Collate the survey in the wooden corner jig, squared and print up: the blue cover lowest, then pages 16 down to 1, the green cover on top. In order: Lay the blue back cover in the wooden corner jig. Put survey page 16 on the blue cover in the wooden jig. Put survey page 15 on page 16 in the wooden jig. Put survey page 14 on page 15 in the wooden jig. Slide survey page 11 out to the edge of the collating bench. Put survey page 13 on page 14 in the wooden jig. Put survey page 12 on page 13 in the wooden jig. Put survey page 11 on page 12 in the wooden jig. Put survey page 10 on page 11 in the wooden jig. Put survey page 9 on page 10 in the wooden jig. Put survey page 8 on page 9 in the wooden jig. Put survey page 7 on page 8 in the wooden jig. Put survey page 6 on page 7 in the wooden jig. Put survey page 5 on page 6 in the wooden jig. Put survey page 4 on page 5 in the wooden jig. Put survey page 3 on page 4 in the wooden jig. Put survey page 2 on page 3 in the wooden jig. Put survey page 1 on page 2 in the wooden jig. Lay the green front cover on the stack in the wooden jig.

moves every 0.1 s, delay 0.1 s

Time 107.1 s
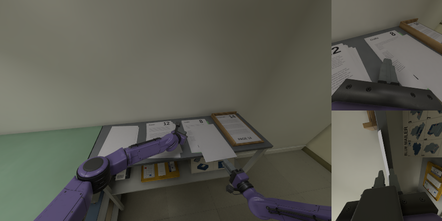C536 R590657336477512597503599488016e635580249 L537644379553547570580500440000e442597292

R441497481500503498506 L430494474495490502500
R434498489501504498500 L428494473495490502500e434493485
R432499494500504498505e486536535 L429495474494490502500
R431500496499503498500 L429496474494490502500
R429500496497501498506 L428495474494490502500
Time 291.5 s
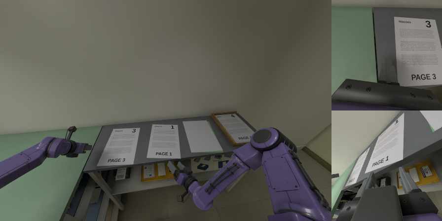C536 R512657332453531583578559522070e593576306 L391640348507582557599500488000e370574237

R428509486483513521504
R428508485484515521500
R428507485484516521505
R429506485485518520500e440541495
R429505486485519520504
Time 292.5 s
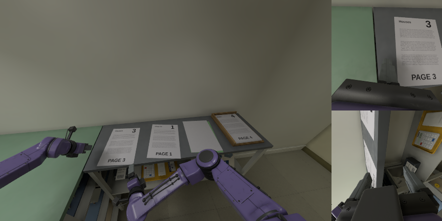C536 R457662323472542586530589466091e547605304 L391640348507582557599500488000e370574237

R441507522493513513500e452522465
R457507529495508508500
R472506529
R485503521499501502500
hold
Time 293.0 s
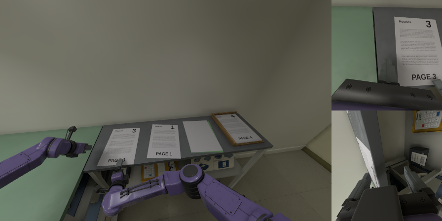C536 R438665331478546586512589456091e530613293 L391640348507582557599500488000e370574237

hold
hold
hold
hold
R500504500
R500508500
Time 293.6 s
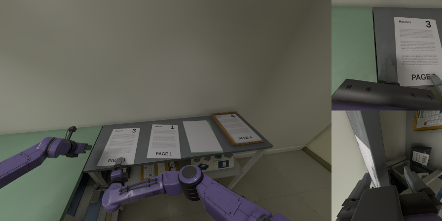C536 R436665333478546586512589456091e528613292 L391640348507582557599500488000e370574237

R500511500
R500510500
hold
R502503499
R507502494
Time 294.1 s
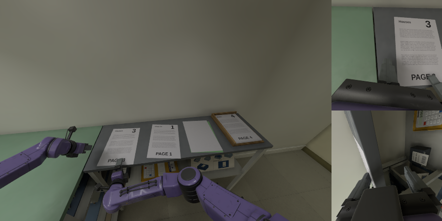C536 R436668334478545586511589456092e527614291 L391640348507582557599500488000e370574237

R514502488
R521502482
R525502479
R524502480e518502509
R520502484 L500500500
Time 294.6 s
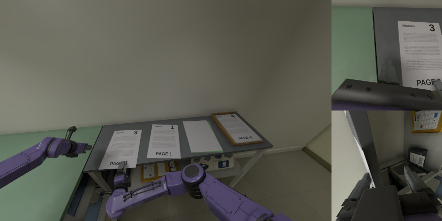C536 R442667328477545586511589457092e531614293 L391640348507582557599500488000e370574237

hold
R506501496500501500500
R501493500505501501500
R499484502511501503494
R497476503517501504500
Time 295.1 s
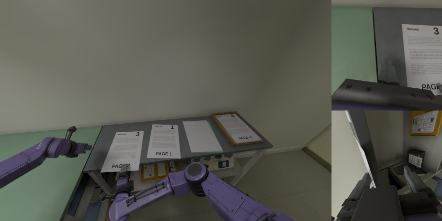C536 R445667325477543588511590459090e535614295 L391640348507582557599500488000e370574237

R496473503520501505465
R495476504521501505500
R495481504520501505500
R497487503515500504500
hold
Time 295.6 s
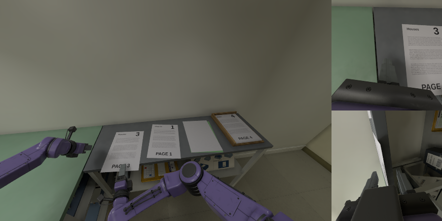C536 R444658327477518596505598483050e530611294 L391640348507582557599500488000e370574237

hold
R500499500501500500460
R500500500500500500460
R500500500500500500468
hold
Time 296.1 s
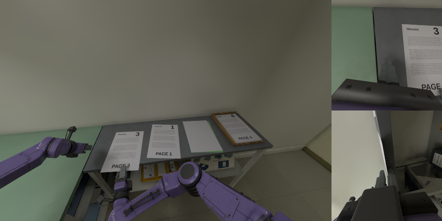C536 R443657327476512596503599488002e528611294 L391640348507582557599500488000e370574237

hold
hold
R500478503501500500500
R500455507e506478516
R500437514e510470522
R502431519501501500500
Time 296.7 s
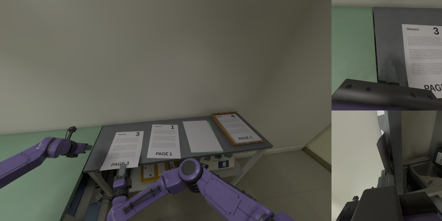C536 R443649328476512596503599488002e529608296 L391640348507582557599500488000e370574237

R503430523
R504429526502500501500
R504429527502500501500e518467518
R505429527e520469516
R507428527503500501500e520470514
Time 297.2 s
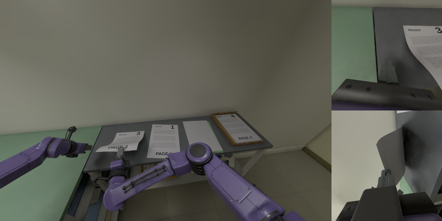C536 R445622337476511597503599490002e535594304 L391640348507582557599500488000e370574237

R509429526504500501500e519470512
R515431526505500501500e525471512
R523435526506500501500
R537445527506500502500
R550456527506500502500
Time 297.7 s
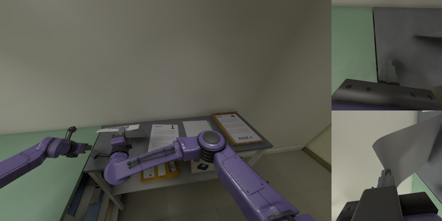C536 R450596347476506597502600495002e544583309 L391640348507582557599500488000e370574237

R561469526506500502500e565491508
R567478525506500502500
R570486524505500501500
R571491522505500501500
R572494521505500501500e572502486
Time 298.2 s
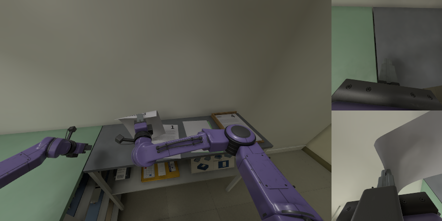C536 R473585357475498597500600502002e567578312 L391640348507582557599500488000e370574237

R573496520e572504480
R573497519504500501500e572506473
R573498519503500501500e569505468 Le500501501
R573498518503500501500
R573499518503499501500
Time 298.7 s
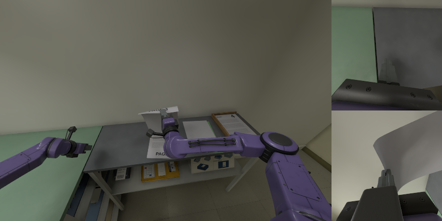C536 R501584365475493596498600507002e596580304 L391641348507582557599500488000e370574237

R572499518
R573499518502498500500
R573500517
R573500517501498500500
R573500516501498501500
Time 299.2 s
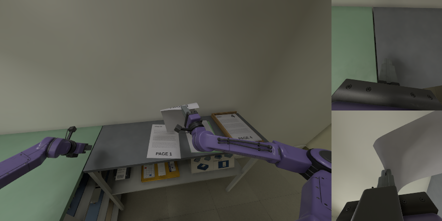C536 R530583372473490596498599510002e618579286 L391640348507582557599500487000e370575237

R573500517
R573500517501499501500
R573500518501499500500
R573501519502500500500
R573501520
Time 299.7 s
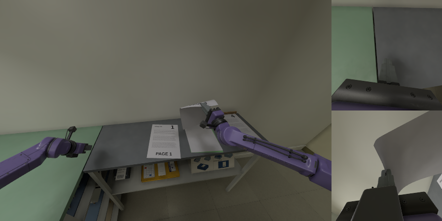C536 R558583379471488595497599511002e630578267 L391640348507582557599500488000e370575237

R573502521
R573502521501501500500
R573502522501502501500
R572502523502503501500
R572501525502505501500
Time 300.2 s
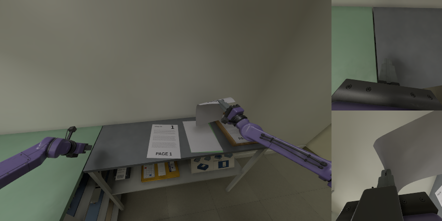C536 R586583387472486595496599514002e633578258 L391640348507582557599500488000e370575237

R572501526502505501500
R572501527502505501500
R572501527503505501500
R571501528503505501500
R571500528503505501500e490504527 Le499500500
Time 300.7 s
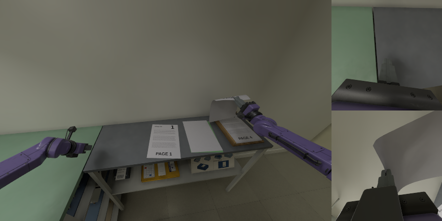C536 R614584397478482596496598517002e632578261 L391640348507582557599500488000e370575237

R570499528e486504534
R568501527e482505541
R561510519499497500500
R551521507496493499500
R535530485494491499500e492500514
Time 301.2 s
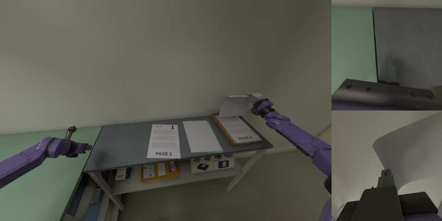C536 R640585407480481596496598519002e627579274 L391640348507582557599500488000e370574237

R522537464492493498500
R514541448492495498500
R511544440492496498500
R508547440492496498500
R506551444492496498500
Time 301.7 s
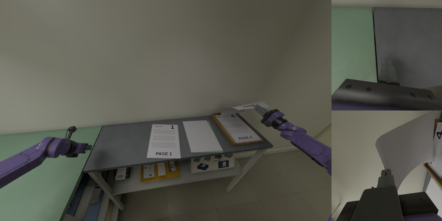C536 R649600392472491596498600509002e629579270 L391640348507582557599500488000e370574237

R505556449492497498500
R504560453492497497500
R504563456493498497500
R504566460493498498500
R504568465494499498500
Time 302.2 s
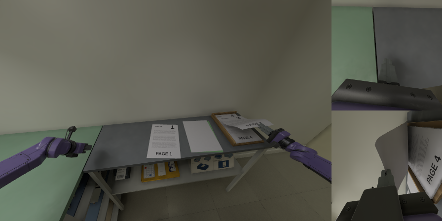C536 R651622373469502595501600498002e634581256 L391640348507582557599500488000e370574237

R504567469
R503557476497500499500
R503543483
R502526490
R500514495
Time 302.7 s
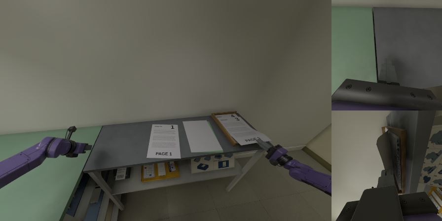C536 R652644363468506595502600494002e632584261 L391640348507582557599500488000e370574237

hold
hold
hold
hold
R498500509
R495500518
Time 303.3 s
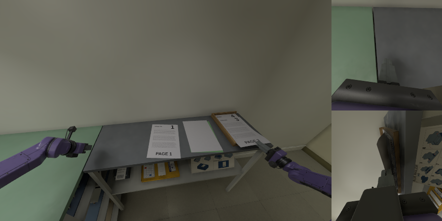C536 R652647362468507595502600494002e631585263 L391640348507582557599500488000e370574237

R493500526
R492500529
R492500525500499499500
R492499519
R494499512
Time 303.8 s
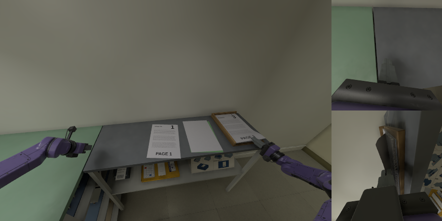C536 R650647371468507594502600494002e628587269 L391640348507582557599500488000e370574237

R496500508
R499500505
R501500503500500500511
hold
hold
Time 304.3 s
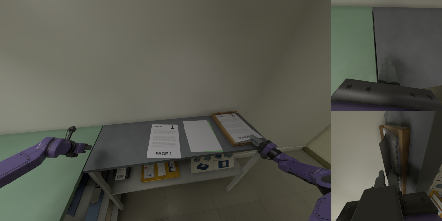C536 R649647374467507594503600494013e627588272 L391640348507582557599500488000e370574237

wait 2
R500500496
R501500493
R501500490
R501500489
R502500488
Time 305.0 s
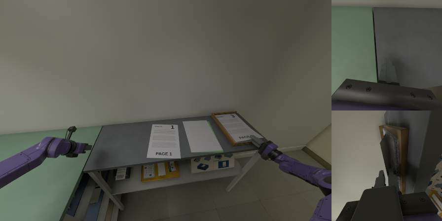C536 R649647373467507594503600494013e627588271 L391640348507582557599500488000e370574237

R502500487
R502500482
R503500478
R502499481
R502499488
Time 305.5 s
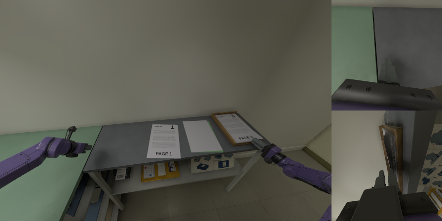C536 R650647367468507594503600494013e630586266 L391640348507582557599500488000e370574237

hold
hold
hold
hold
R493500485500504499500 L522498499502502500500
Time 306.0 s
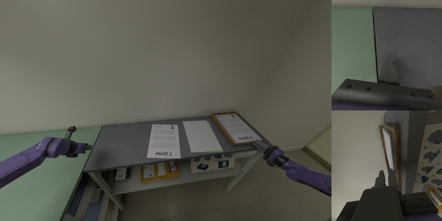C536 R650647364467507594503600494013e631585264 L391640348507582557599500488000e370574237

R484500473500508497508 L545497499503504500500
R471500471501513494500e516486442 L564496498505506499500
R459501475500516492514e510488446 L572495497506506499500e504502512
R447504480496515493500 L574496497506507499500
R440507481492512496515 L574497498506507499500
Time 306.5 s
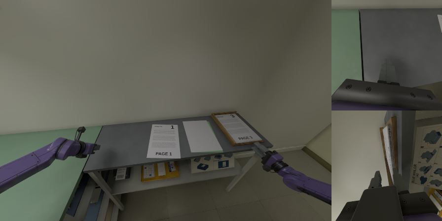C536 R644647357480507598507600494034e635582250 L406639348510579560599500483000e370574240

R436510480488506500500 L574497498506507498500
R435514477485502502514 L574497498506507498500
R436518476483500503500 L575497498506507498500
R437523477482499503514 L575497498506507498500
R437528480481498502500 L575498499506507498500
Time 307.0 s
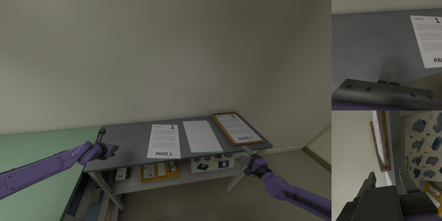C536 R621652349491522597508597478063e636580237 L435638347517574565597500474000e374574250

R438530487481498501511 L575499499506507498500
R443528503484498501500 L575500500506507498500e526509542
R450523520489498501504 L575501500505507498500
R462517528493499500500 L575501500505507497500
R474511528 L575502501506507497500
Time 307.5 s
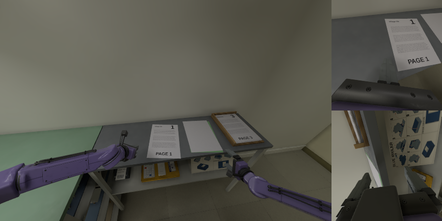C536 R598662346488543590506590458092e636581245 L464638347525569568594501465000e383576266

R485505519 L575502500506506497500
L575502500506507497500
L575502500506507497500
L575503501506507497500
L575505501506507497500
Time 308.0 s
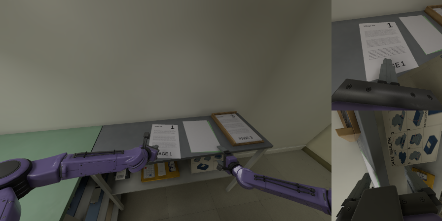C536 R591664353488546588506589455092e634582255 L493639347533563570590500457000e399581281

L574505502506507497500
L574506502505507497500
R500500500 L574506503505506497500
L574507503505506497500
L574508503506507496500
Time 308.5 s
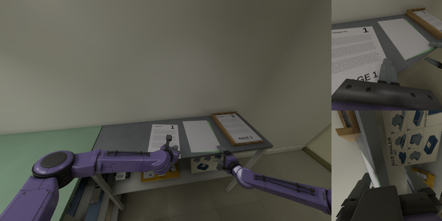C536 R591664353488546588506589455092e634582255 L522641348542556571586500449000e420587291

L573509504506507496500
L573510504505507496500
L572511504505507497500
L569513504505506497500
L554516505504505498500
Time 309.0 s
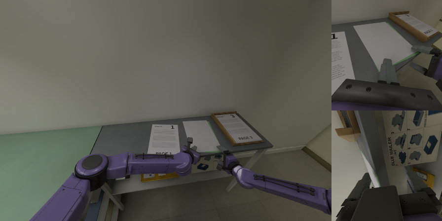C536 R591665353488546588507589455092e634582255 L551644349551549571581500442000e444595292

L535517505
L517514504502502499500
hold
hold
hold
